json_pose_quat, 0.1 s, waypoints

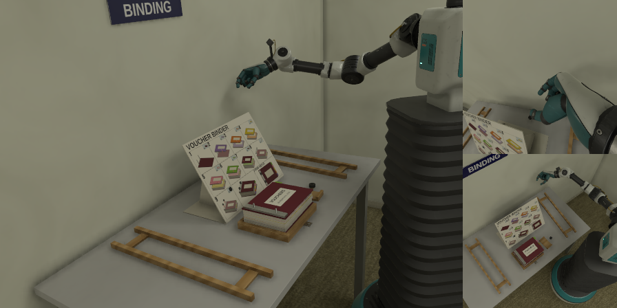R 607 -469 357, 51 65 -55, 79 -62 0, 23, tips 16 20 125, 15 73 125, 7 44 74, -10 40 66, -22 39 60. Base. Camera 750 1204 696, -3 -93 -36, -99 7 -9
{"arm": {"position": [0.607, -0.469, 0.357], "rotation": [0.206, -0.793, -0.386, -0.425], "gripper": 0.023, "thumb": [0.016, 0.020, 0.125], "index": [0.015, 0.073, 0.125], "middle": [0.007, 0.044, 0.074], "ring": [-0.010, 0.040, 0.066], "little": [-0.022, 0.039, 0.060]}, "base": [0.000, 0.000, 0.000]}

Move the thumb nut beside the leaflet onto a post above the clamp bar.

{"arm": {"position": [0.607, -0.469, 0.341], "rotation": [0.209, -0.791, -0.384, -0.428], "gripper": 0.024, "thumb": [0.015, 0.020, 0.125], "index": [0.015, 0.073, 0.124], "middle": [0.007, 0.043, 0.073], "ring": [-0.010, 0.041, 0.065], "little": [-0.021, 0.039, 0.060]}}
